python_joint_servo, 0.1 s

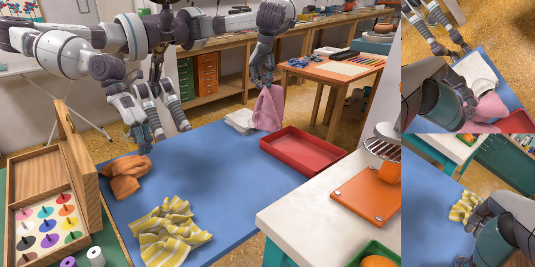R joints -19 109 44 109 74 -50 44, 740 -431 157, -1 0 -100, 100 0 -1, 50, tips 21 23 153, 29 93 155, 6 94 154. L joints 131 32 -89 89 107 -102 -121, 766 106 236, 44 0 -90, 90 0 44, 0, tips 23 -54 151, 33 -71 154, 6 -67 153. Torso joints 365. Base. Camera 1411 -623 585, -73 46 -51, 55 83 -5
right.servo_j([-0.329, 1.906, 0.775, 1.904, 1.293, -0.865, 0.762])
right.gripper.move(0.050)
right.move_thumb(0.021, 0.023, 0.153)
right.move_index(0.029, 0.093, 0.155)
right.move_middle(0.006, 0.094, 0.154)
left.servo_j([2.290, 0.559, -1.555, 1.549, 1.866, -1.772, -2.119])
left.gripper.move(0.000)
left.move_thumb(0.023, -0.054, 0.151)
left.move_index(0.033, -0.071, 0.154)
left.move_middle(0.006, -0.067, 0.153)
torso.move(0.365)
base.move(0.000, 0.000, 0.000)

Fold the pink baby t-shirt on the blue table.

right.servo_j([-0.323, 1.904, 0.778, 1.905, 1.297, -0.870, 0.759])
right.move_index(0.030, 0.094, 0.155)
left.servo_j([2.296, 0.576, -1.581, 1.601, 1.830, -1.716, -2.100])
left.move_thumb(0.026, -0.081, 0.138)
left.move_index(0.029, -0.048, 0.144)
left.move_middle(0.006, -0.059, 0.149)
torso.move(0.363)
